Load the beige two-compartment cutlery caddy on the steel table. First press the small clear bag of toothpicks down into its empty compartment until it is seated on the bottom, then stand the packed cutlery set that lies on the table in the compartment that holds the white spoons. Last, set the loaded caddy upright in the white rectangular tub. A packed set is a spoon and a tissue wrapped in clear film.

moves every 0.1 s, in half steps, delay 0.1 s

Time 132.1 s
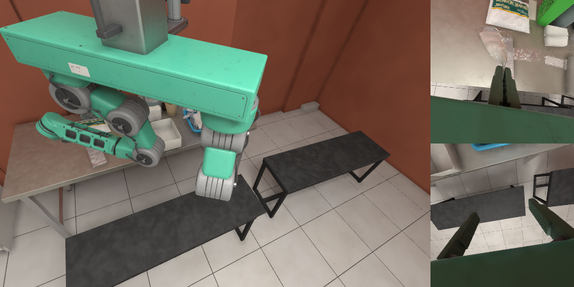C545 R538662473496600509587499549104e526640383 L351695440478581555593500537003e457654389

B507493494
B512490491
B524479484
B535469477
B540464474
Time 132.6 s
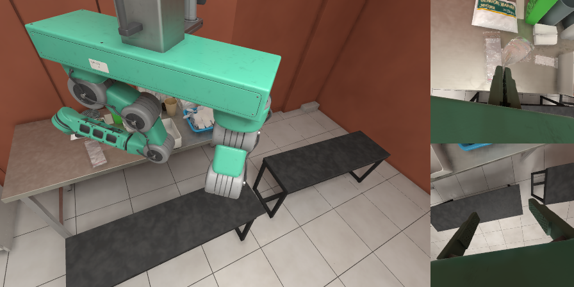C545 R553662476496600509590499544104e537640386 L364695451481581556595500532003e469654396

B539465474
B532471479
B521482486
B510492493
B509493494
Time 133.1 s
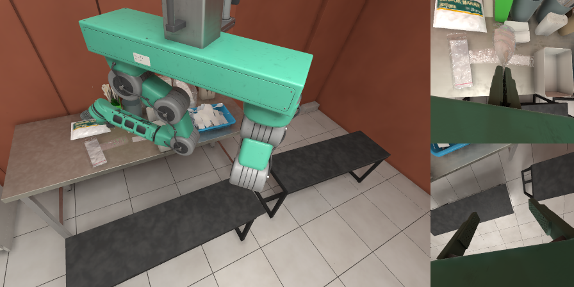C545 R577662479497600509592500538104e554639391 L387695468484581557596500526003e487654405

B520485488
B534475480
L515504507501500498500 B542469475
B544468475
B539472478
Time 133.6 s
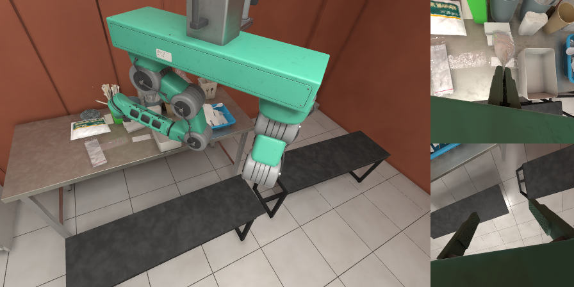C545 R600662483497599510595499532104e572640397 L409695484488581558598500520003e505654415

B529479483
B515489491
B509494495
B515491491
B529483483
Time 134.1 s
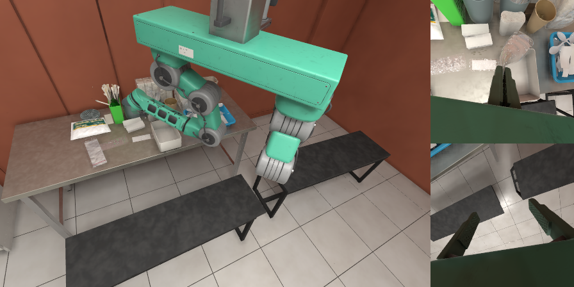C545 R612663484497600509596500528104e583640400 L422694493490581558599501515003e517654421

B542476476
B547473474
B546473475
B537478480
B524486486
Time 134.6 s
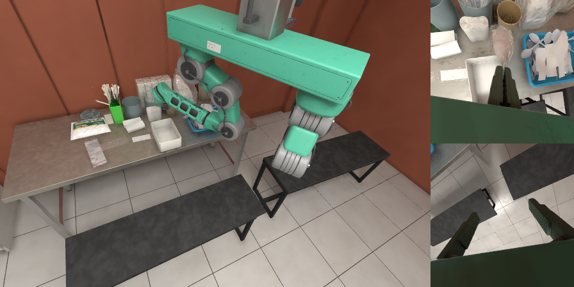C545 R642662489499600510598499520104e604640407 L454695514496581559600500507003e540654434

B511494493
B511495493
B523490487
B538483479
B548479475
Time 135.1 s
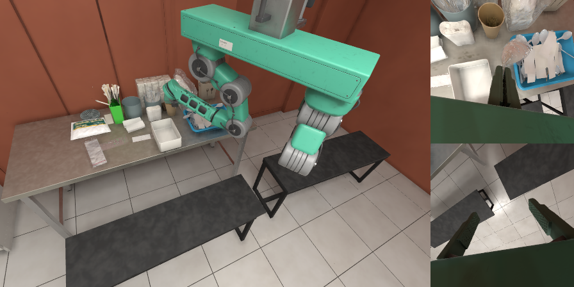C545 R655662490499600510599500516104e614640410 L468695523498581559600500502003e551654440

B549478474
B543481477
B531486483
B516493491
B510496495
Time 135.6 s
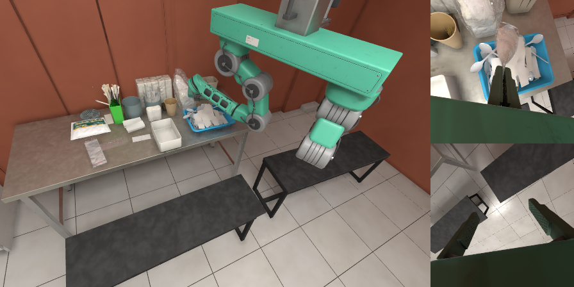C545 R679662493500599510600499509104e631639416 L495695540502581559600500496003e571654450

B517495491
B533490483
B547485477
B553483474
B550484475
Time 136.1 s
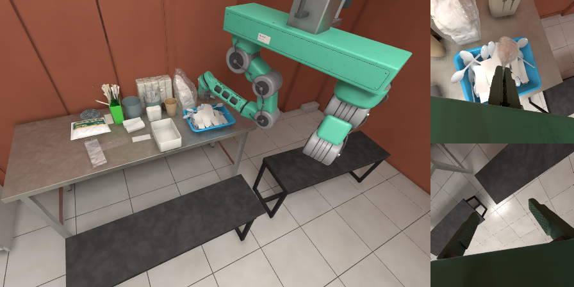C545 R698662496500599510600499502104e645640421 L517695553506581559599500489003e587654459

B541487480
B528491487
hold
hold
hold
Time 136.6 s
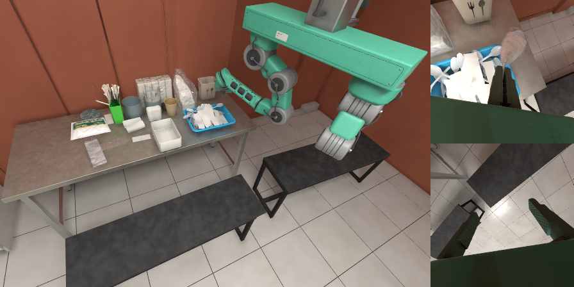C545 R711662497500600510600500498104e656639425 L533695562508581558599500485003e600654465

hold
hold
hold
hold
hold
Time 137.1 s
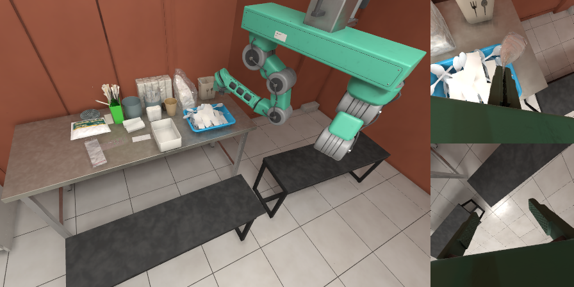C545 R711662497501600510600500498104e656639425 L532695561508581558599500485003e599654465

L497496508496506505500
Re500498500 L492492516492512510500e462530506
L485486527488520517500
L482484534485524520500
L481480538482528522500
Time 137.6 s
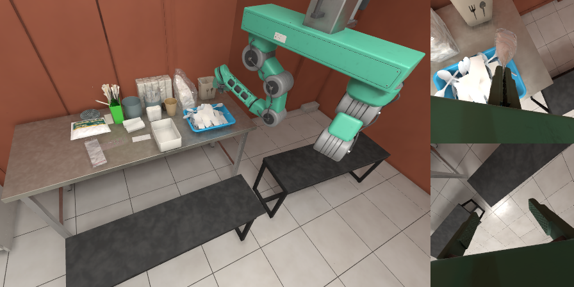C545 R711662497500600510600500498104e656639425 L530693566506586551596508474003e590660467

L480482540482530522500
L477480539482530523500
L477480539482530523500
L478478539484528524500
L478480539484528524500
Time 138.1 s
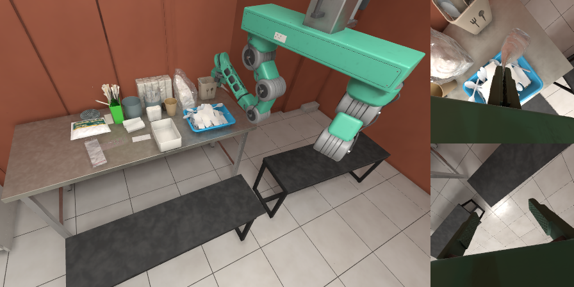C545 R711662497500600510600500498104e656639425 L524688576500593537583520449003e573665480

L479480537482530523500
L478478539482530523500
L476476540482530523500
L476478540484530524500
L476478540484528524500
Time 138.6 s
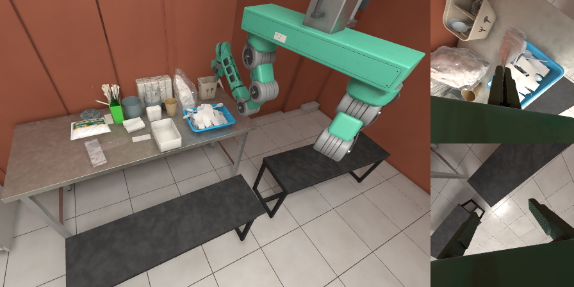C545 R711662497501600510600500498104e656639425 L519683585489597523562525426003e563665495

L477478539484528524500
L477478539482528523500
L477478539482528523500
L477478539484528524500
L476478540484528524500
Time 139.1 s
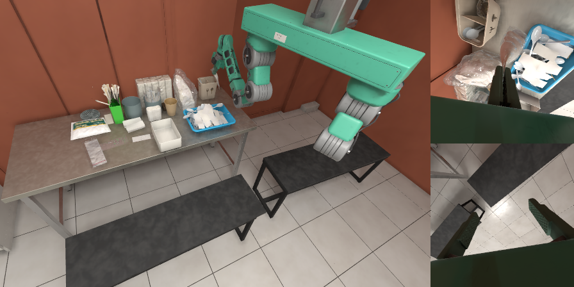C545 R711662497501600510600500498104e656639425 L513677595474596513537523410003e558663509

L476476540484528524500
L475474542482530523500
L475474542482530523500
L477476543484530524500
L477476543484530524500
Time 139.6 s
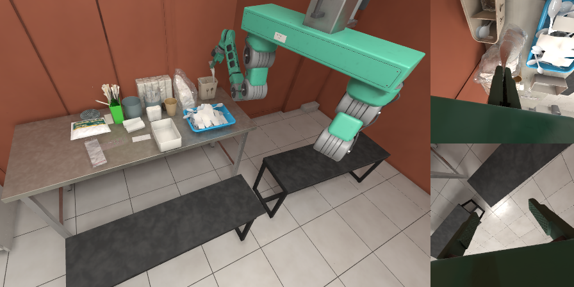C545 R711662497501600510600500498104e656639425 L507671605458590508510513401003e555661521

L477476545484528524500
L473482548485524520500
L472492552488522517500
L471506556492516512500
L471518556495510509500
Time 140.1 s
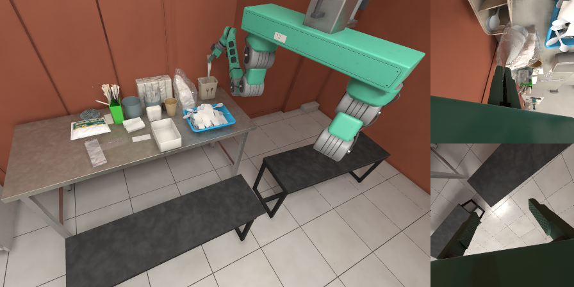C545 R711662497501600510600500498104e656639425 L500668618445583507489501401003e554659532

L472522552
L478520541
L488512523
hold
hold
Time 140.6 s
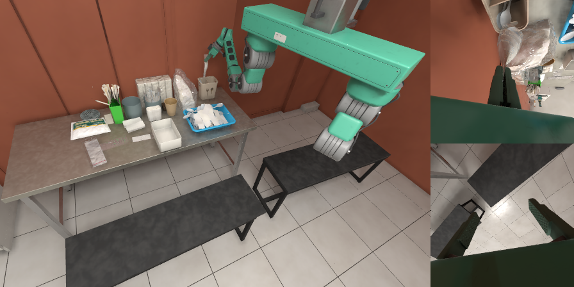C545 R711662497501600510600500498104e656639425 L496672626444582507487499401003e552657537

hold
hold
hold
hold
hold
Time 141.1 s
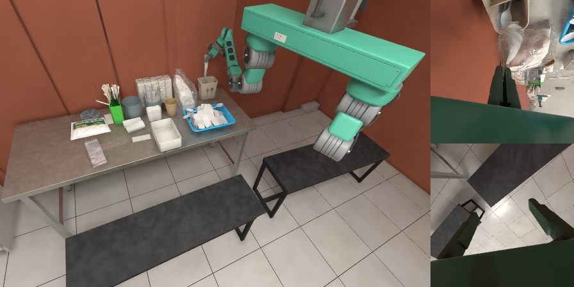C545 R711662497501600510600500498104e656639425 L496672626444582507487500401003e552657537

hold
hold
hold
hold
hold
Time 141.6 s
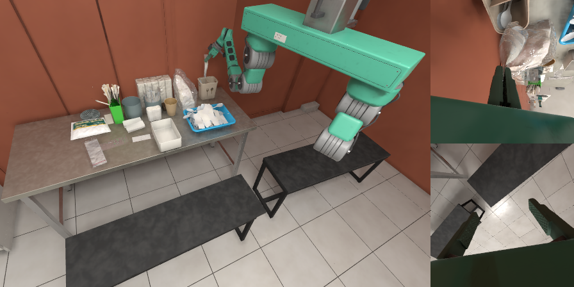C545 R711662497501600510600500498104e656639425 L496672626444582507487500401003e552657537

hold
hold
hold
L500500500500498500500
L500502500502492501500
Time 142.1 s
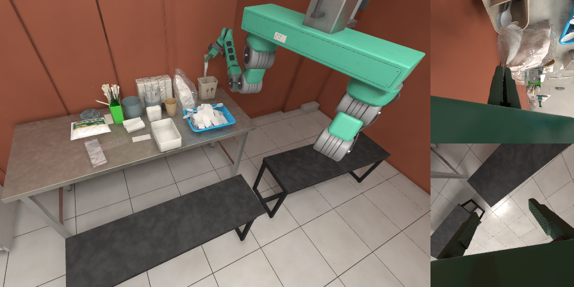C545 R711662497501600510600500498104e656639425 L496672626444582507488500401003e552657537

L499504502502484501500
L499508502504474501500
L501508503504466501500
L502508501503462503500
L504510501503462503500
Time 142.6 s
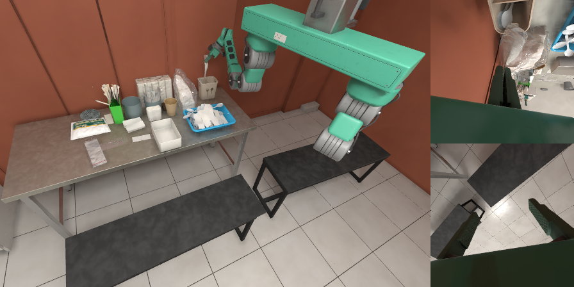C545 R711662497501600510600500498104e656639425 L496674626442582496510502401003e552654542

L504516501506464502500
L504524501504470501500
L506542500504476501500
L508558503502484501500
L508570503
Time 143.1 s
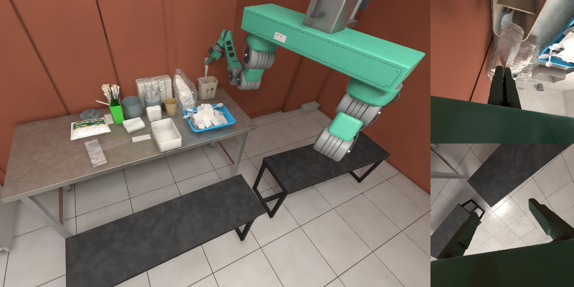C545 R711662497501600510600500498104e656639425 L497682627444581485534506406003e552651546

L506580502
L508584503
L508586503
L508574503
L504566501
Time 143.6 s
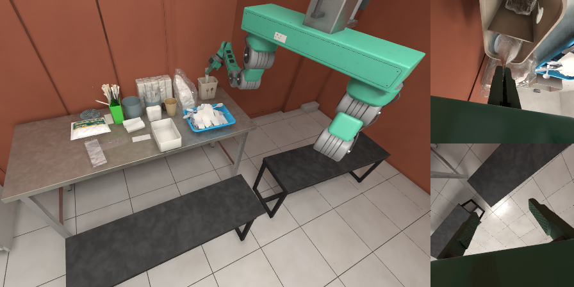C545 R711662497501600510600500498104e656639425 L499701627444581484535505406003e553655545

L503554503
L502548501
L502536501
L501528498
L500514500
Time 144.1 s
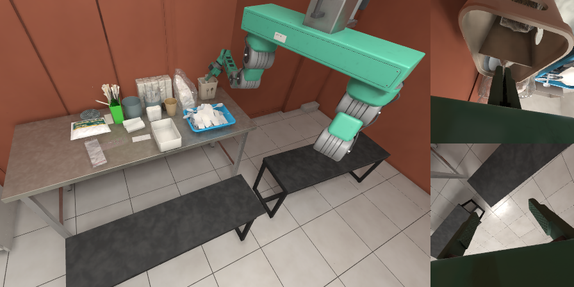C545 R711662497501600510600500498104e656639425 L500712627444581484534506406003e553656545

hold
hold
hold
hold
L502500501500500500540
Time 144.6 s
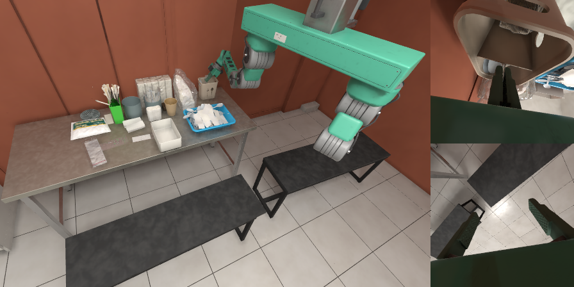C545 R711662497501600510600500498104e656639425 L499713627444581484534506406003e553656545

L502500501500500500540
L502502501500500500540
L500502500500500500540
L500502500500500500540
L500500500500500500540
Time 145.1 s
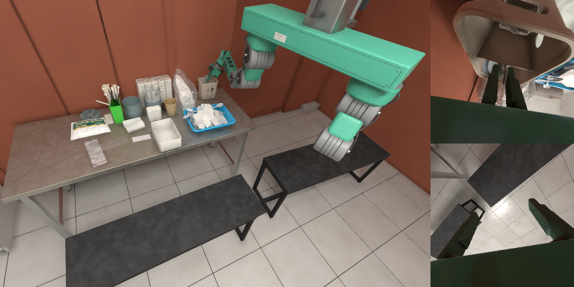C545 R711662497501600510600500498104e656639425 L500713628444581484534506406023e553656545

L500500500500500500537
hold
hold
hold
hold
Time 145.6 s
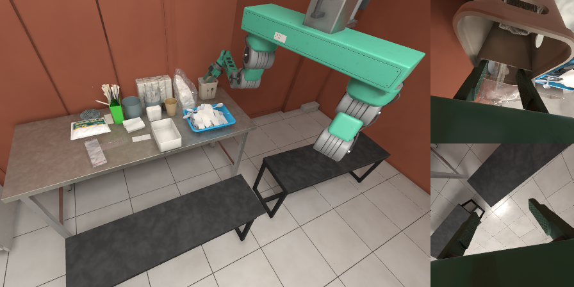C545 R711662497501600510600500498104e656639425 L500713628444581484534506406060e553656545

hold
L506486502
L512472502
L521456507
L525452506
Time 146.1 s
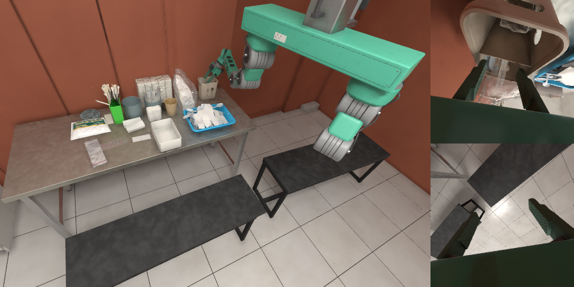C545 R711662497501600510600500498104e656639425 L502708628444581485534506406060e554655545

L527452507500506500500
L523458506498514499496
L520470504497524501500
L516478503497532501494
L514486503496538501500
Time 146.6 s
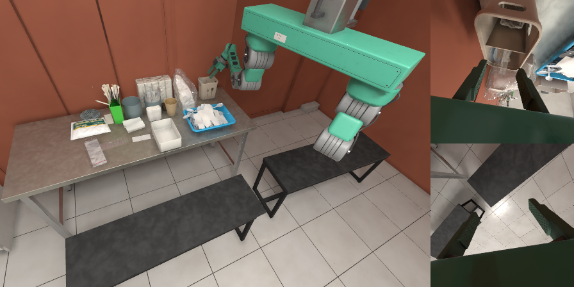C545 R711662497501600510600500498104e656639425 L507699630442581492520505402058e557657541

L515488501496540501493
L514492503496540501500
L516490503497540501500
L516492503497540501500
L516490503497540501495
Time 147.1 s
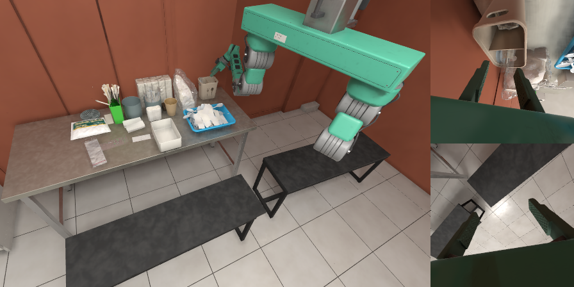C545 R711662497501600510600500498104e656639425 L511696630441580510486502401051e559662531

L516492503497542501500
L516494501497542501497
L516500501497540501500
L516502501495540503500
L518506502495540503500
